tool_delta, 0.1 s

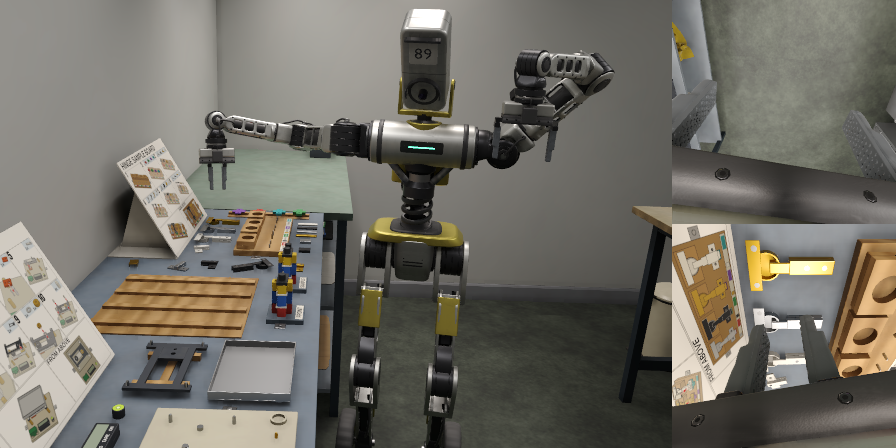R -364 469 1903, 6 98 -20, 97 0 25, 28. L 448 243 1411, 0 100 0, 99 0 -16, 110. Base. Camera 595, 1 29 96, 100 -4 0

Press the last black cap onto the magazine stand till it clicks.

R551479492510498539500 L500500500 B500500500
